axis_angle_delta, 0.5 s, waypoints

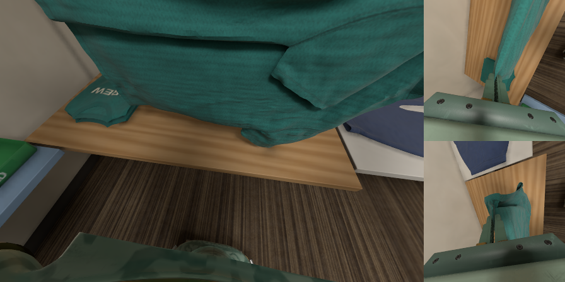R 467 -282 474, 56 0 -83, -83 0 -56, 5. L 466 323 474, 56 -1 -83, -83 0 -56, 4. Base. Head 9 54. Camera 189 11 447, 58 9 -81, 15 -99 0

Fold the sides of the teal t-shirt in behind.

right position: -4.4 -0.1 5.8; rotation: 0.04 -1.00 0.01 5.8; gripper: 0.3
left position: -4.4 0.0 5.8; rotation: 0.08 -1.00 -0.02 5.8; gripper: 0.2
base: 0.0 0.0 0.0
